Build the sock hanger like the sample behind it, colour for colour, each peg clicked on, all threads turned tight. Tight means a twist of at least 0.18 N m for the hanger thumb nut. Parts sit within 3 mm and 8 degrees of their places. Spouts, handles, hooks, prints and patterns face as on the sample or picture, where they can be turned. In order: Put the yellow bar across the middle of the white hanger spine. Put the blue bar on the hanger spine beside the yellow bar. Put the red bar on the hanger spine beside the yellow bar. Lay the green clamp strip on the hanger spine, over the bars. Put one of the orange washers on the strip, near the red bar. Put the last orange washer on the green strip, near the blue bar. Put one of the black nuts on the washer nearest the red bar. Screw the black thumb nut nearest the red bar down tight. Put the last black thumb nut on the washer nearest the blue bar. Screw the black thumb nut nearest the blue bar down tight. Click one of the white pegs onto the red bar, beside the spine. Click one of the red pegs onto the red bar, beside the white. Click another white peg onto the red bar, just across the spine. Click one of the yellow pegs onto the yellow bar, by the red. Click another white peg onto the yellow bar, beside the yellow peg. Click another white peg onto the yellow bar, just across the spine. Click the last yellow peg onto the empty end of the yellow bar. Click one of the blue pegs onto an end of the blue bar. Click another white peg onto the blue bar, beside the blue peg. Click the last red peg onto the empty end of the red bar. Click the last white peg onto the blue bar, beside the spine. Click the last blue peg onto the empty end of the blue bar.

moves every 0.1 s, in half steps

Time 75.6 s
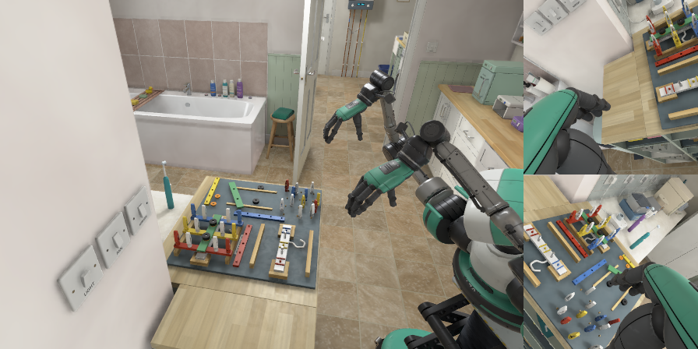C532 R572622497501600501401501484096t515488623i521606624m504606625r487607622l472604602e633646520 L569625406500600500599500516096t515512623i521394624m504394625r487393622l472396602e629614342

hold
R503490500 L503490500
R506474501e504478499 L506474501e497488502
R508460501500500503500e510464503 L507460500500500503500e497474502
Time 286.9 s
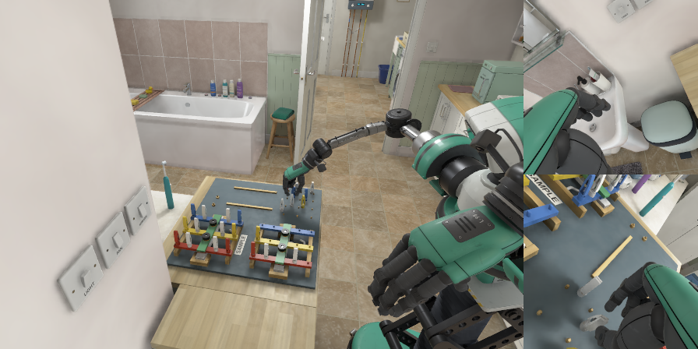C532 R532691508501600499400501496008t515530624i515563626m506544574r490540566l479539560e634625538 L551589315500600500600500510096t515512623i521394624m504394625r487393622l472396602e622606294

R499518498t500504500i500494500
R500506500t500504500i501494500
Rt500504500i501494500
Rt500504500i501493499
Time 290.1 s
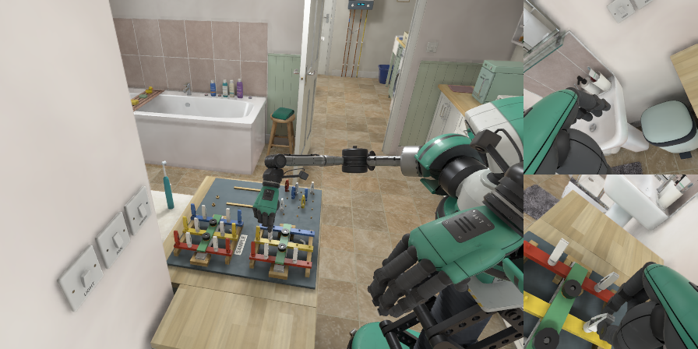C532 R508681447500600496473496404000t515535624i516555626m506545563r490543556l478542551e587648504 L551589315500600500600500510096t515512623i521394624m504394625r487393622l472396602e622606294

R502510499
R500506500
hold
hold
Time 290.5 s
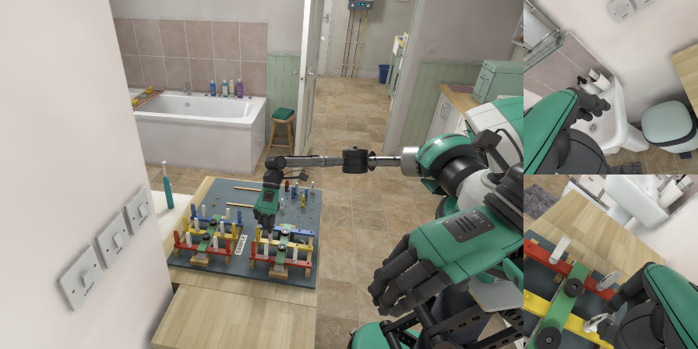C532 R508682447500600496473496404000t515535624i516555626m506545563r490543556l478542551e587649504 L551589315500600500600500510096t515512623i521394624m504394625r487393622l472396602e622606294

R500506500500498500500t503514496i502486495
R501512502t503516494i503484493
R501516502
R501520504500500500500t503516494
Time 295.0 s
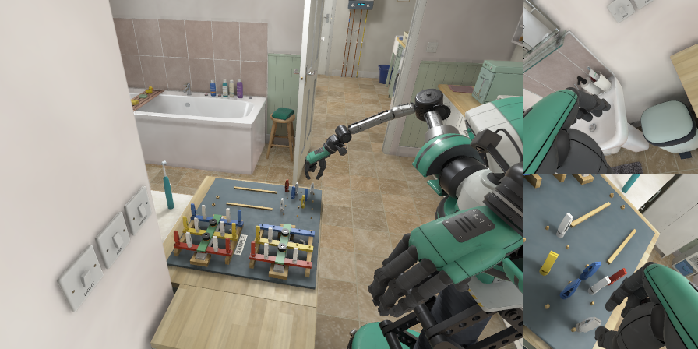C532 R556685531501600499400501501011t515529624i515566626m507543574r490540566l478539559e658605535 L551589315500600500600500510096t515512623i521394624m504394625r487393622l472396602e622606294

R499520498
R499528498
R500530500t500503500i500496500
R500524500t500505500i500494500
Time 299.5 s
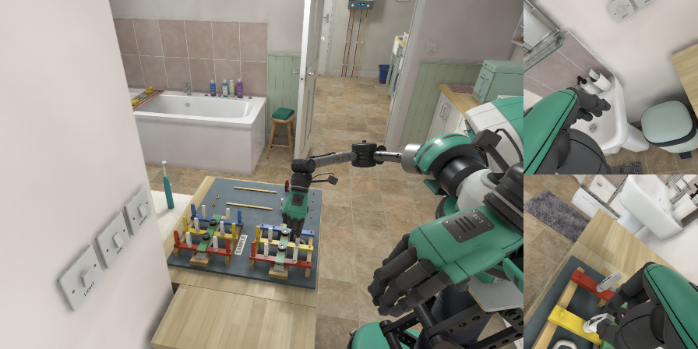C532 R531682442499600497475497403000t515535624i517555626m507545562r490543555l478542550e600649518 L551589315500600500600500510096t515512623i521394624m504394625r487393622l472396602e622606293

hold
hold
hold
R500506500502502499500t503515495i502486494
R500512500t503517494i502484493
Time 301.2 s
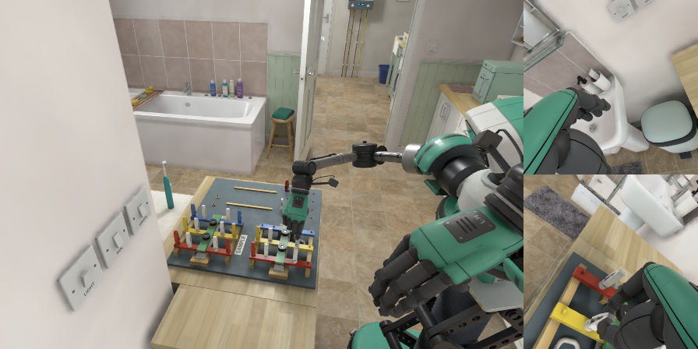C532 R531684442498600498475498403002t515535624i516557626m507545562r490543555l478542550e600650518 L551589315500600500600500510096t515512623i521394624m504394625r487393622l472396602e622606293

R500496500t500501500i500499500
R501480502500502500500t500501500i500500499
R502458508500506500500t500499500i500500499e500478508
R505438528500514500500t500493500i499509499m500500502r500499502l500499501
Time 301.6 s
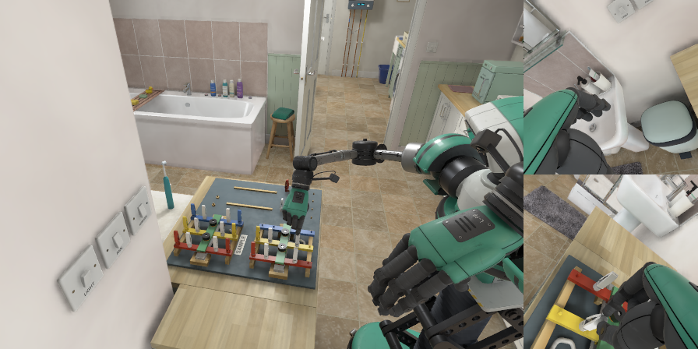C532 R531678444498600498472497404002t515534624i516557625m507545562r490543556l478542550e600648519 L551588315500600500600500510096t515512623i521394624m504394625r487393622l472396602e622606294

R511430551500524500500i499510499m500500504r500499504l500499503
R516440575499538498500t500496500i499507500m500499507r500498507l501498506
R518456590499548498500t500499500m500498508l501499504
R520474600501552498500r500500503l501498504
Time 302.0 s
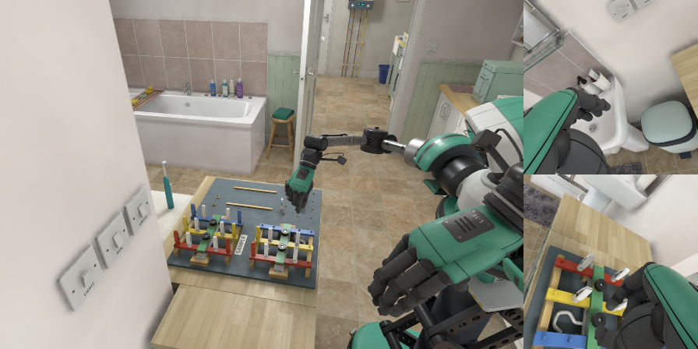C532 R534667461498600498445498417011t515529624i515567625m507544570r490541562l478540556e611639529 L551589315500600500600500510096t515512623i521394624m504394625r487393622l472396602e622606293

R521484604501552498500i500499500m499500502r500500502l501498503
R520494606499554498500m499500502r500500502
R519502605499554498500m500500502r500500502l500500502
R519510603501552498500m500500502r500500502
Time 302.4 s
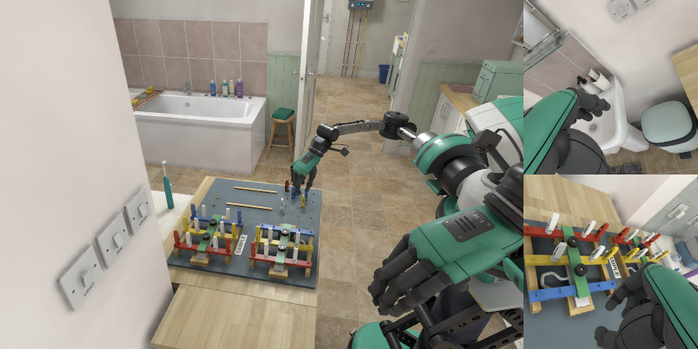C532 R538666480499600499419499441011t515529624i515566625m506543573r490541564l479538558e630627537 L551589315500600500600500510096t515512623i521394624m504394625r487393622l472396602e622606293

R520516598501550498500m500500502
R517528589499546498500e556456502
R515540579499542498500e543470499
R511554563502532499500
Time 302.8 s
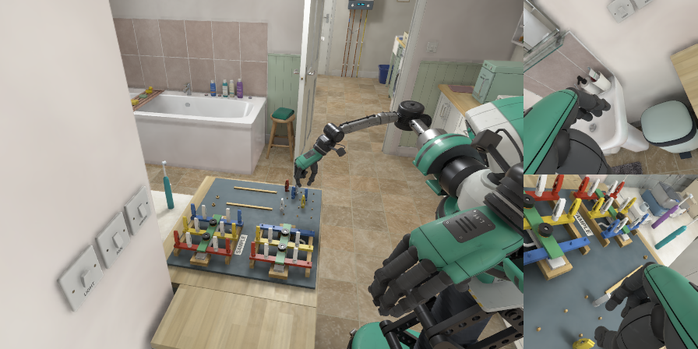C532 R542672500500600499404500472011t515529624i515566625m506543574r490541566l479539559e643617538 L551589315500600500600500510096t515512623i521394624m504394625r487393622l472396602e622606293

R510564545502522499500
R507556525502512499500
R503542510500506500500
R501524502500502500500
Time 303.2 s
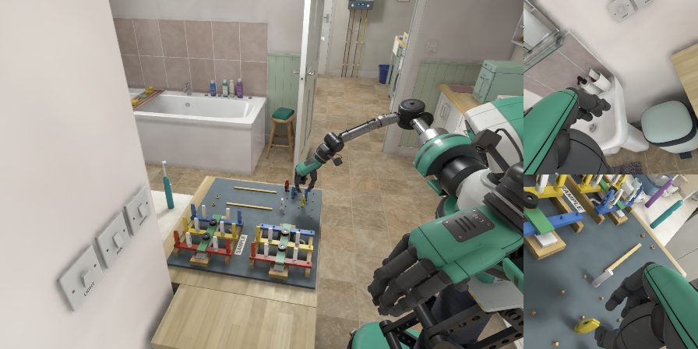C532 R543684506501600499401500483011t515529624i515566625m506543574r490541566l479539559e645615538 L551589315500600500600500510096t515512623i521394624m504394625r487393622l472396602e622606294

hold
hold
hold
R500516500500498500500
R498532499500496500500t500502500i500498500
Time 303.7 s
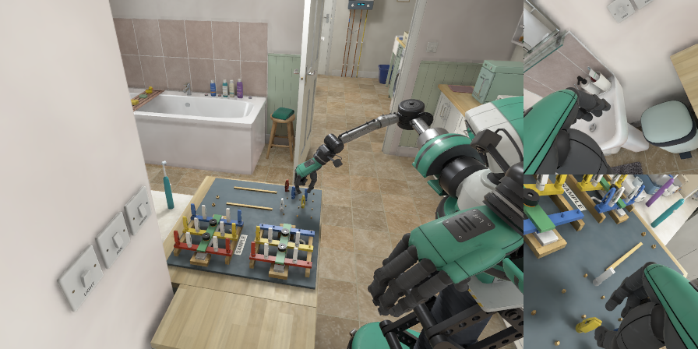C532 R543685506501600499401501483011t515529624i515566625m506543574r490541566l479539559e644616538 L551589315500600500600500510096t515512623i521394624m504394625r487393622l472396602e622606294

R498538501t500504500i500496500
R500532500
R502518499t500504500i501495500
Rt500503500i501495500
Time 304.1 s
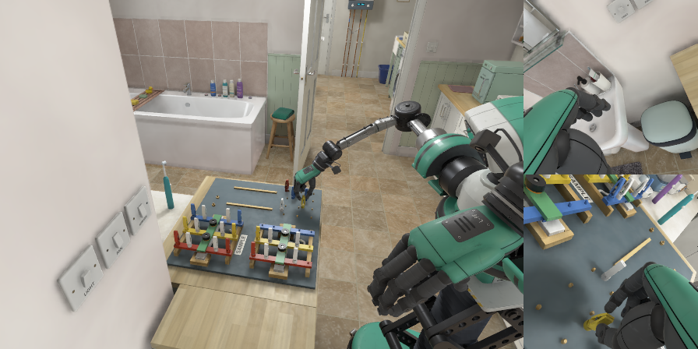C532 R543693506501600499402501482005t515533624i515562625m506543574r490541566l479539559e642617538 L551589315500600500600500510096t515512623i521394624m504394625r487393622l472396602e622606294

R500500500t500503500
Rt499503500i500495500
Rt499504500i500495500
Rt500501500i500499500
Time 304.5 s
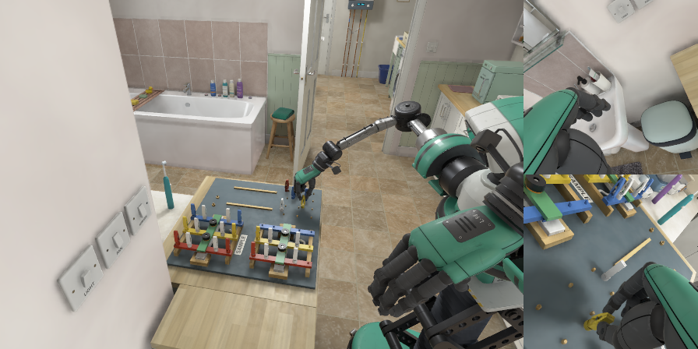C532 R543693506501600499402501482000t515535625i516557626m506543574r490541566l479539559e642617538 L551589315500600500600500510096t515512623i521394624m504394625r487393622l472396602e622606294

Rt501506498i501495498m500500498r500500499
Rt502510496i502491496m500500497r500500497l501500497
R500496500t502511496i502489496m500500497
R499480498t501512496i502488496m500500497r500500497
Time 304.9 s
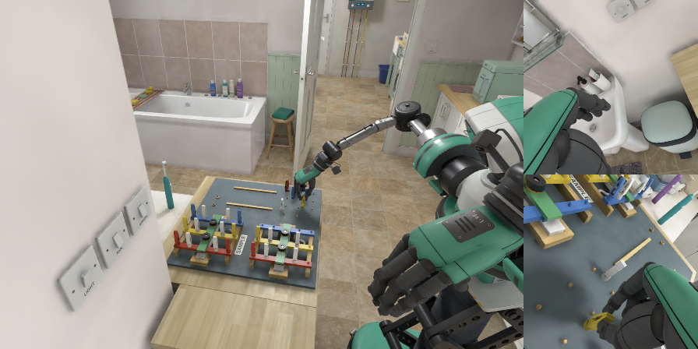C532 R543693506501600499402501482000t515536624i516557625m506543572r490541563l479539557e642617538 L551589315500600500600500510096t515512623i521394624m504394625r487393622l472396602e622606294

R500462492500496500500m500500497r500500497l501501497
R500448469500484500500m500500497
R499444442500472500500m500500497r500500497
R499458418498460501500m500500497r500501497l500500498
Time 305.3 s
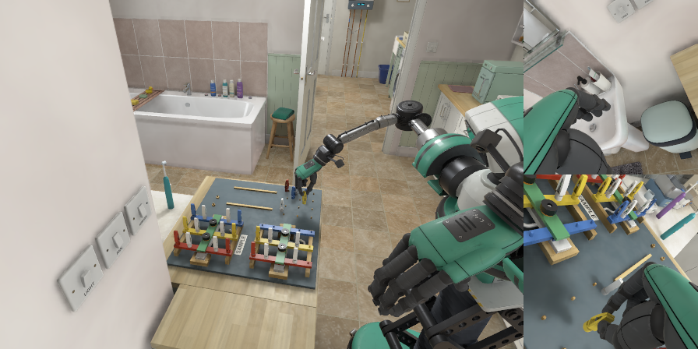C532 R543683500501600500404501471000t515536624i517556625m506543568r490541560l479540554e643617538 L551589315500600500600500510096t515512623i521394624m504394625r487393622l472396602e622606294

R497476402498450501500
R497488395498446501500m500500497r500501497l500501498
R497492395499448502500
R497494395499448502500
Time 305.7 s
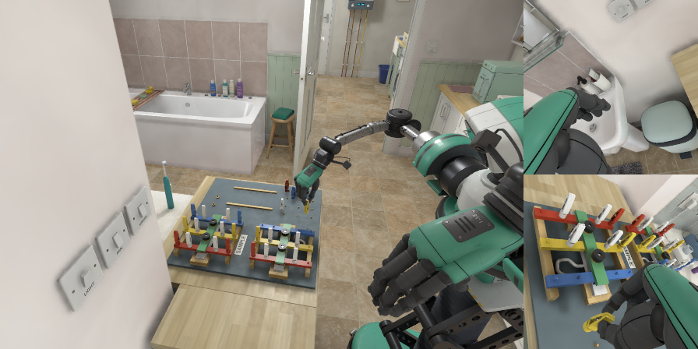C532 R542679481500600499419500442000t515536624i517556625m506544565r490542557l479540552e633626538 L551589315500600500600500510096t515512623i521394624m504394625r487393622l472396602e622606294

R497494395498446501500t502511497m500501498r499501499l500501499
R497494393498446501500
R497494395499448502500e419554461
R499496401499452502500e422542456
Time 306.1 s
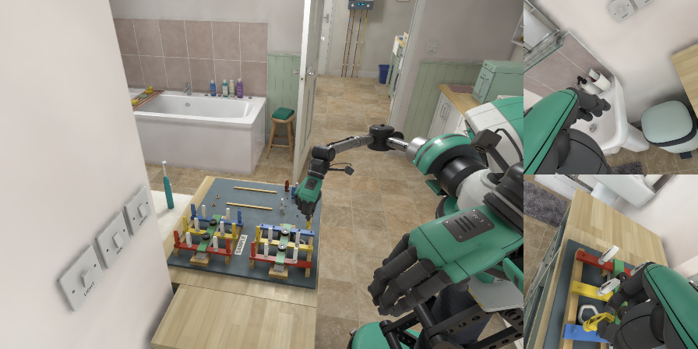C532 R542678458500600498448498415000t515536624i517556625m506545563r490542556l479541551e616639532 L551589315500600500600500510096t515512623i521394624m504394625r487393622l472396602e622606294

R499500411498456501500
R500508436498468501500
R499514463498482501500
R500512485
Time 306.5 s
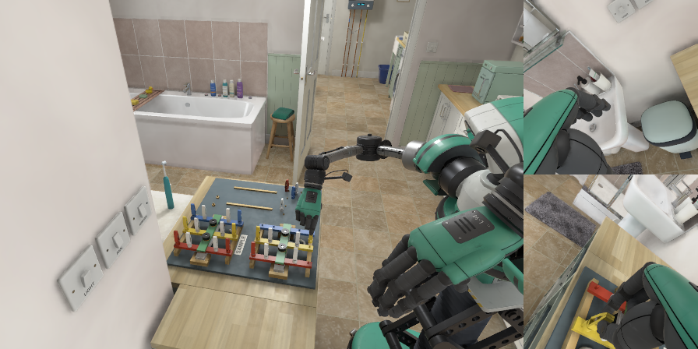C532 R542679441500600497475497403000t515536624i517556625m506545563r490542556l478541551e605645524 L551589315500600500600500510096t515512623i521394624m504394625r487393622l472396602e622606294

R501506496500498500500
hold
hold
R500502500
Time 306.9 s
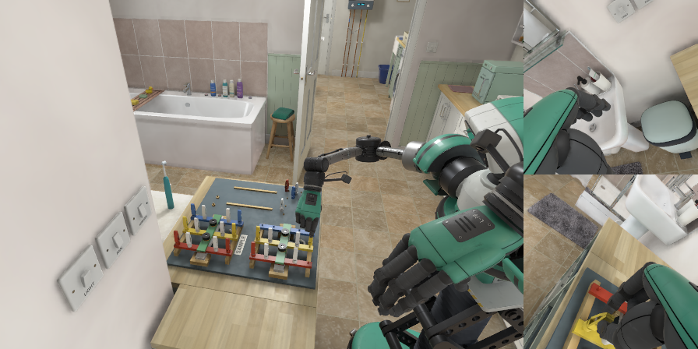C532 R542680440500600497476497403000t515536624i517556625m506545563r490542556l478541551e604646523 L551589315500600500600500510096t515512623i521394624m504394625r487393622l472396602e622606294

R500508500500502500500
R500512500
R500510500
R500506500
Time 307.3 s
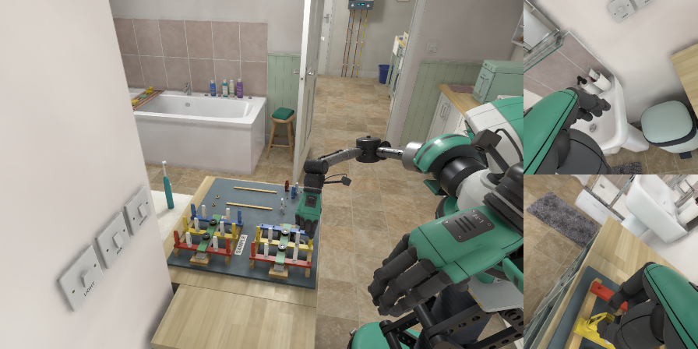C532 R541682440500600497475497403000t515536624i517556625m506545563r490542556l478541551e605646523 L551589315500600500600500510096t515512623i521394624m504394625r487393622l472396602e622606294

hold
hold
R501506502501500502500t503514495i502487495
R501512504t503516494i502485494
R501516504i502484493
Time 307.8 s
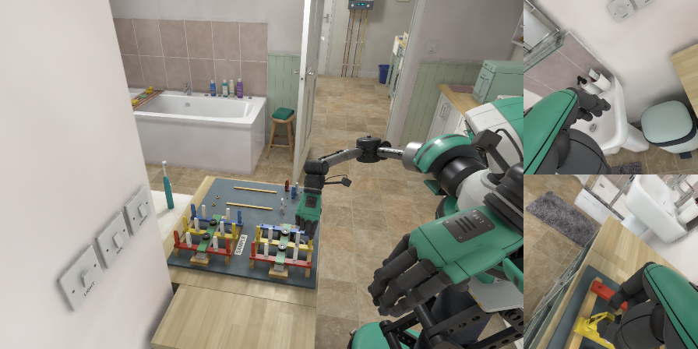C532 R541683441499600497475497403000t516537624i517556625m506545563r490542556l478541551e605646524 L551589315500600500600500510096t515512623i521394624m504394625r487393622l472396602e622606294

R501518504
R501522504
R501526504
R501528504
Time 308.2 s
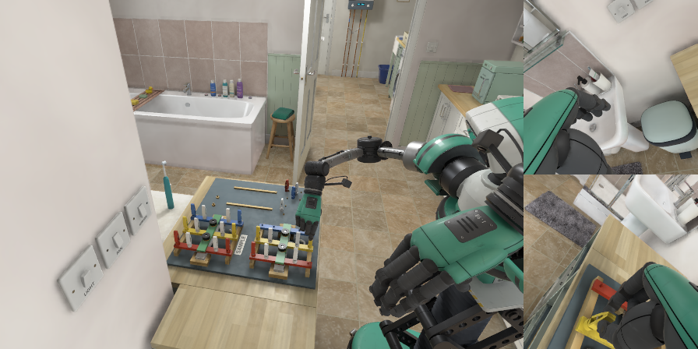C532 R542684441498600496475496403000t516537624i516556625m506545563r490542556l478541551e606647524 L552588315500600500600500510096t515512623i521394624m504394625r487393622l472396602e622606294

R502532506t501516495
hold
R500526506501500498500
hold
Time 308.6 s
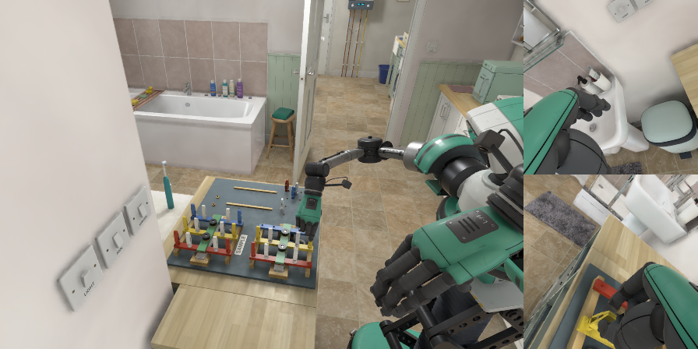C532 R542685441498600496475496403000t515538624i516557625m506545563r490542556l478541551e606647524 L552589315500600500600500510096t515512623i521394624m504394625r487393622l472396602e622606294

hold
R501512502502500499500t501508497i502491497
R500500500500500500500t500499500i500499500
R500498500i500501500
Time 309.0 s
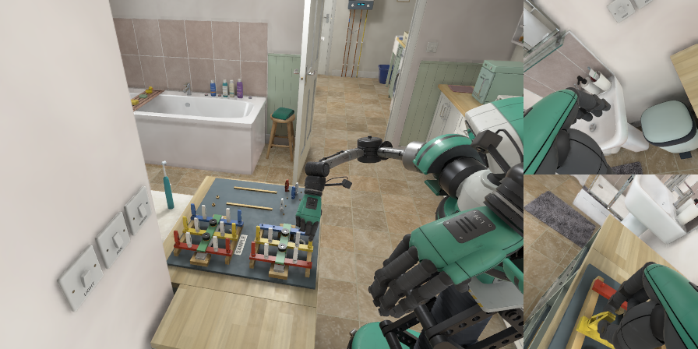C532 R542684441498600496475495403000t515536624i516558625m506545563r490542556l478541551e606647524 L551589315500600500600500510096t515512623i521394624m504394625r487393622l472396602e622606294

R501496502
R501478502t500500499
R501460504t500499500i500501500
R502444522500498500500t500494501i499505500m500500502r500499502l500499501
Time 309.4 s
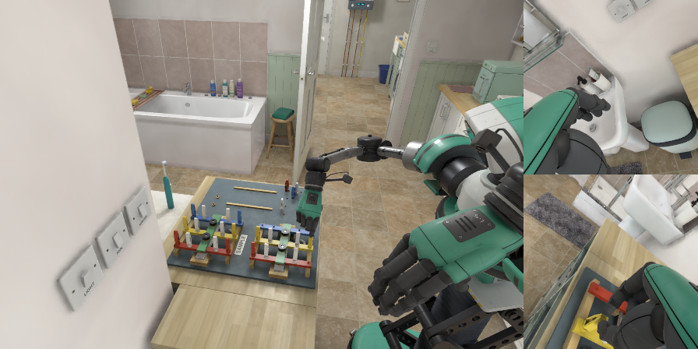C532 R542679442498600496475496403002t515535623i516559625m506545563r490542556l478541551e606646524 L551588315500600500600500510096t515512623i521394624m504394625r487393622l472396602e622606294

R502442547500496500500t500493501i499506500m500499505r500499504l501497503
R506462577502492499500m500499504l500498505
R508486599502490499500m500499507r500499506
R510498607501490498500l500500502
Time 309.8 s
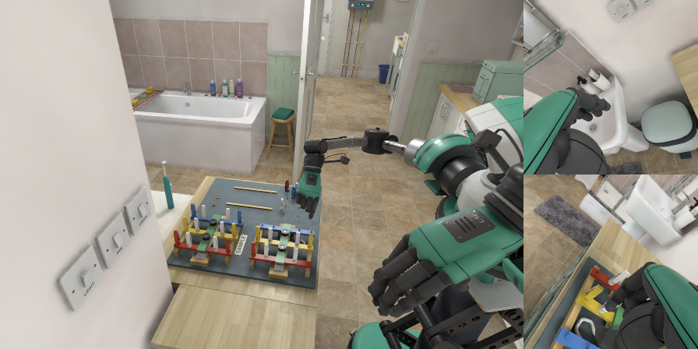C532 R543672459498600497481496402010t515529624i515565625m507543570r490541562l478539556e612640530 L551589315500600500600500510096t515512623i521394624m504394625r487393622l472396602e622606294

R508500608501492498500t500499500m500500505r500499505l500501503
R507500606501490498500r500500502
R508500608501490498500m500500502r500500502l501500502
R510500607502490499500l501500501
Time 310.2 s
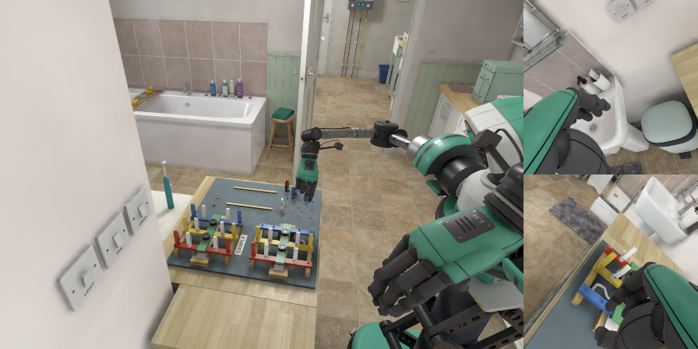C532 R544672479499600497487497401011t515529624i515565625m507543573r490540565l478540558e622635535 L551589315500600500600500510096t515512623i521394624m504394625r487393622l472396602e622606294

R510502607504490499500l501500501
R507502606503490497500l500500501
R507500606501492498500
R507502606501492498500
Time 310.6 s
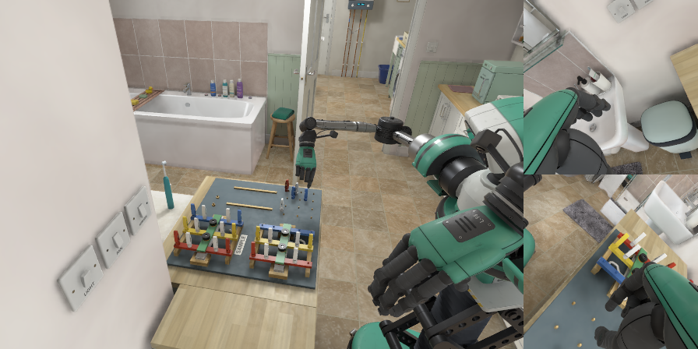C532 R546672505500600498494498400011t515529624i515565625m507543574r490540566l478539559e626631536 L551589315500600500600500510096t515512623i521394624m504394625r487393622l472396602e622606294

R508510599503490497500
R506534571
R504556540502496499500
R502558516e500502500
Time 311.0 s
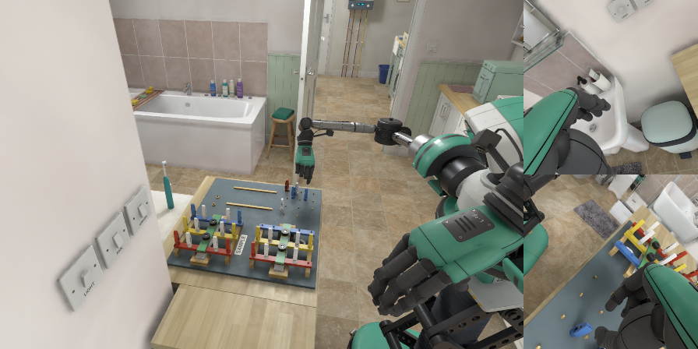C532 R548681519501600498499498400011t515529624i515565625m507543574r490540566l478539559e626632536 L551589315500600500600500510096t515512623i521394624m504394625r487393622l472396602e622606294

R499544504
R500522500
hold
hold
hold
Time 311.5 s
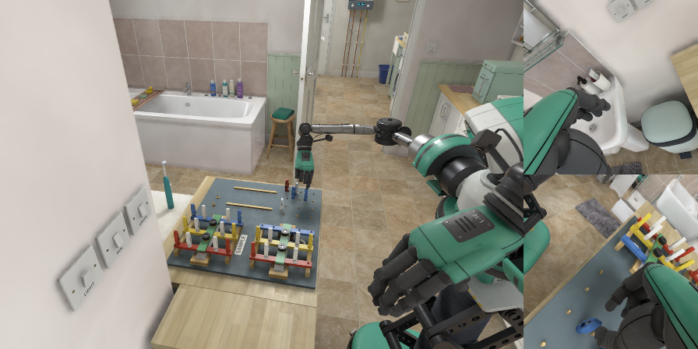C532 R547685519501600499499499400011t515529624i515565625m507543574r490540566l478539559e626633536 L551589315500600500600500510096t515512623i521394624m504394625r487393622l472396602e622606294

R500516500
R498532499502502499500t500502500i500497500
R498538499t500504500i501495500
R500532500t500504500
